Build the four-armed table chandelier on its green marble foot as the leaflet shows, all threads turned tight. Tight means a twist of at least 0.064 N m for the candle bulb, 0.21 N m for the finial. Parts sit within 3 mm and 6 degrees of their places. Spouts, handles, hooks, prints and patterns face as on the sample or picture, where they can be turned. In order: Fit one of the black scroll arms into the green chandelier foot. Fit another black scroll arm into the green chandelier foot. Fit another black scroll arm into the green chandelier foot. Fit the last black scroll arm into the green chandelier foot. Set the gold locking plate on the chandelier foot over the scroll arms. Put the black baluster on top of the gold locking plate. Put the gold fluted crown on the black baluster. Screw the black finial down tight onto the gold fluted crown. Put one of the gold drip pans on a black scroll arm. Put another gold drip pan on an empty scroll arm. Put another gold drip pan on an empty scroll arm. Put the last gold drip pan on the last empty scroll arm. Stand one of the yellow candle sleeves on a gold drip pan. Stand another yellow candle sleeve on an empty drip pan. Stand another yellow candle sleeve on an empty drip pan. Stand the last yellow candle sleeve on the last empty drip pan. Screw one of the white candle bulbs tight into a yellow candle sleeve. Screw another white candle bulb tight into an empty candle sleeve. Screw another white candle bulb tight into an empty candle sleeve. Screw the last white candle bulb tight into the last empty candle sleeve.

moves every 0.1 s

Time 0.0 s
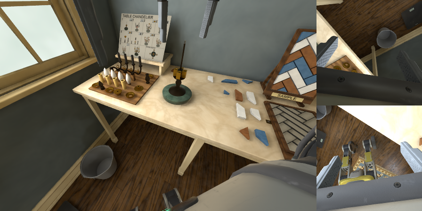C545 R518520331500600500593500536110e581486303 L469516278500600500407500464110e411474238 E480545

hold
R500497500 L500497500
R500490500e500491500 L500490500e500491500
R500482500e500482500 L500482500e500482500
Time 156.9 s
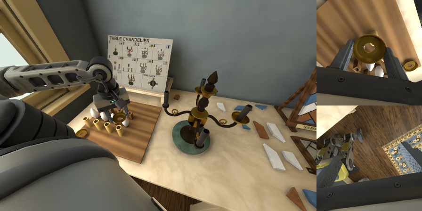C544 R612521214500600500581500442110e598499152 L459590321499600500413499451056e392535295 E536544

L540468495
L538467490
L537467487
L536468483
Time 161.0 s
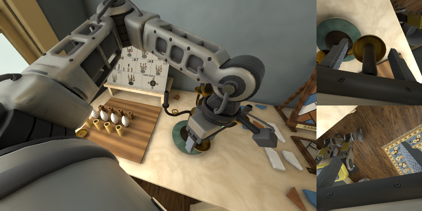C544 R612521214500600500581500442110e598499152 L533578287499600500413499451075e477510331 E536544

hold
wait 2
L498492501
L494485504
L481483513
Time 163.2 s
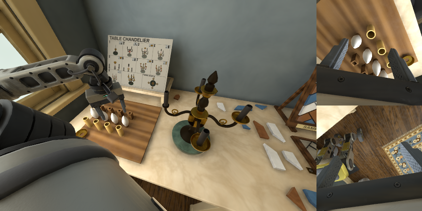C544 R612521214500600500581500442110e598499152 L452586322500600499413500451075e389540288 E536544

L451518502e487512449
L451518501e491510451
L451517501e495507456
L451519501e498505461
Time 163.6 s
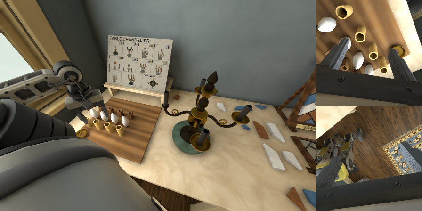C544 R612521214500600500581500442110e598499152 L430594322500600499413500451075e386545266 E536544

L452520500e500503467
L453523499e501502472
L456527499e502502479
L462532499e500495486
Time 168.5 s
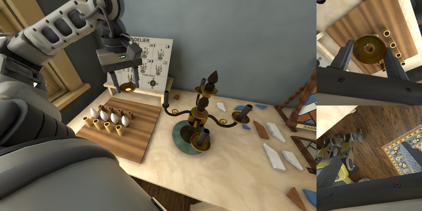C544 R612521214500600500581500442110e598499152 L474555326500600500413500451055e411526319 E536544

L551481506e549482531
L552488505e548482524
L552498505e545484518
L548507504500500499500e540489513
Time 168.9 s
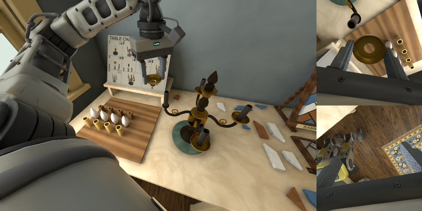C544 R612521214500600500581500442110e598499152 L500549329500600500413500451055e432519330 E536544

L532514502e525499508
L515516501
L504511501
hold
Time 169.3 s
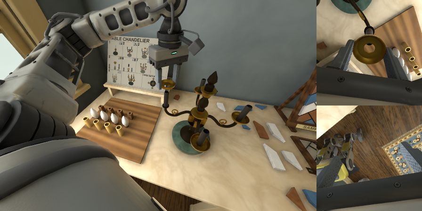C544 R612521214500600500581500442110e598499152 L509554330501600500413501451055e439519333 E536544

hold
L500500500
L500501500
L500506500
L500512500
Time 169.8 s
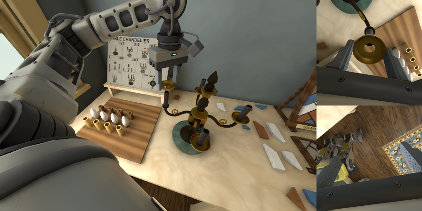C544 R612521214500600500581500442110e598499152 L509555330501600500413501451055e439520333 E536544

L500514500
L500514500
L500514500
L500515500
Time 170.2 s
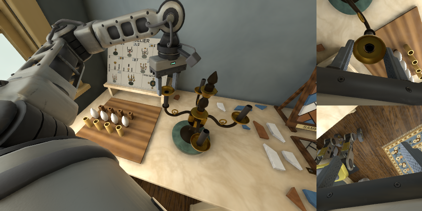C544 R612521214500600500581500442110e598499152 L509562330501600500413501451055e438522333 E536544

L500520500
L500525500
L500526500
L500524500
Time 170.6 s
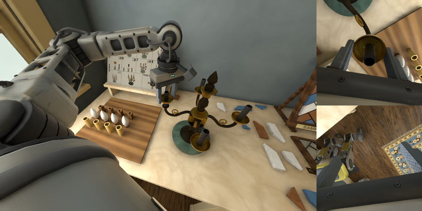C544 R612521214500600500581500442110e598499152 L509572330501600500413501451055e437527333 E536544

L500518500
L500511500
L500505500
hold
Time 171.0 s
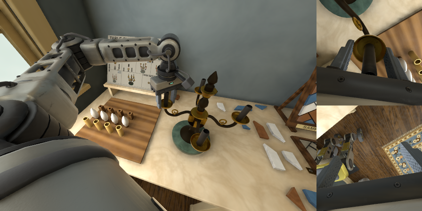C544 R612521214500600500581500442110e598499152 L509578330501600500413501451055e437529333 E536544

hold
L500500500500500500520
hold
hold
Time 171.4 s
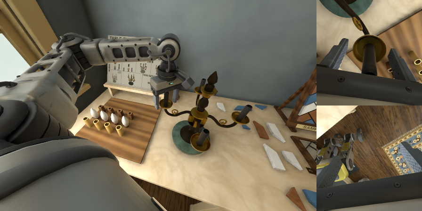C544 R612521214500600500581500442110e598499152 L509578330501600500413501451075e437529333 E536544

hold
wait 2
L499492501
L495485503
L480481508500501500500
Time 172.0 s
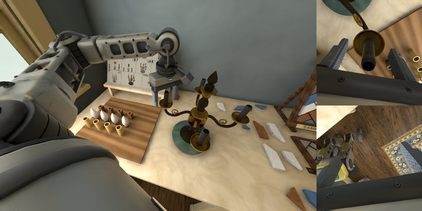C544 R612521214500600500581500442110e598499152 L507573331501600500413501451075e436528333 E536544

L465483511500502500500
L455495507500504500500
L451509501500505500500
L451519496500506500500
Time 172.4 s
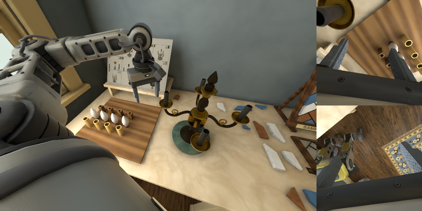C544 R612521214500600500581500442110e598499152 L487573333501600500410502457075e418529325 E536544

L454524492500507501500
L456528490500507501500
L458530488500507501500
L460531487500507501500
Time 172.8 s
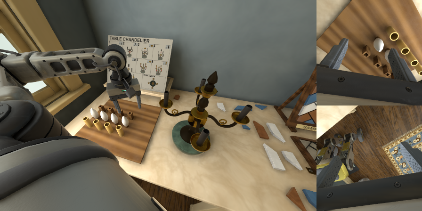C544 R612521214500600500581500442110e598499152 L468586328501600500406501467075e400532308 E536544

L462533487500506500500e472501461
L466536488500505500500e478500465
L471536490500505500500e485499472
L481529493
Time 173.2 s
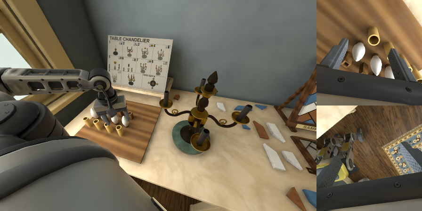C544 R612521214500600500581500442110e598499152 L455600323501600500403501474075e391531292 E536544

L491520496500501501500
L497509499
hold
L500500500
hold
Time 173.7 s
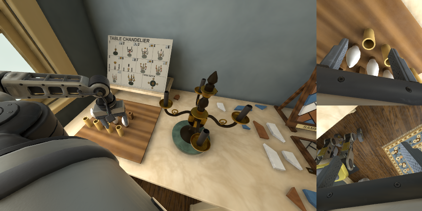C544 R612521214500600500581500442110e598499152 L452605322500600500403500475075e390531291 E536544

L501501500500500500469
L501504501
L500508501
L500515500
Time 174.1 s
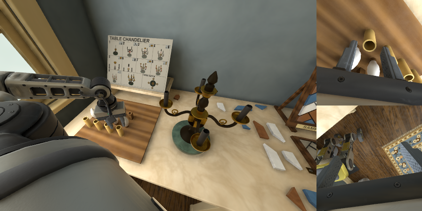C544 R612521214500600500581500442110e598499152 L453608322500600500403500475044e391531292 E536544

L500521499
L500524500
L500525500
L500521500
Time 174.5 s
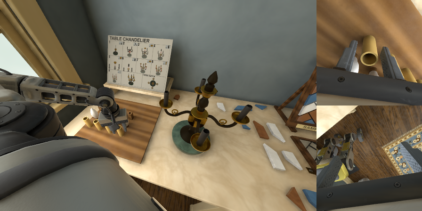C544 R612521214500600500581500442110e598499152 L453618322500600500403500475044e393531297 E536544

L500514500
L500506500
hold
L500500500
hold
L500500500500500500476
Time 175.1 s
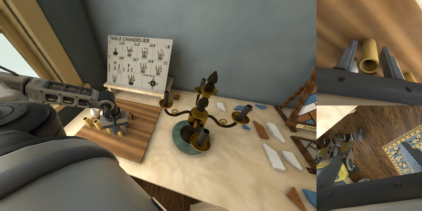C544 R612521214500600500581500442110e598499152 L453621322500600500403500475044e394531299 E536544

hold
hold
hold
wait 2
L500495500
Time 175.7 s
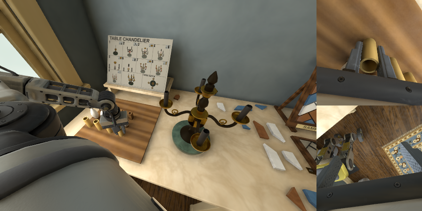C544 R612521214500600500581500442110e598499152 L453621322500600500403500475026e394531299 E536544

L500489500
L500486500
L501484500
L506480499
